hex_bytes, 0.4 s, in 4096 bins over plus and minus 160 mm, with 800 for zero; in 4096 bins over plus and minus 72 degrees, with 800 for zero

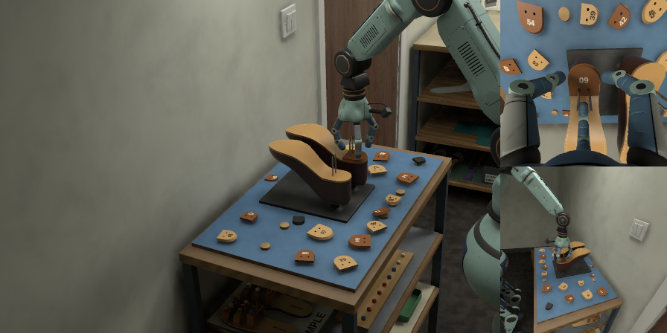R 231 844 1670, 3 100 -2, -88 2 -48, 63, tips 0 -39 146, 34 19 146, -35 20 147. Base. Camera 1001, -3 47 88, 100 7 0

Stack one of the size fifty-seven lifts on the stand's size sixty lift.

4D15C35A37FB7EF87C7C58007E08008218138007E78107FF800800800
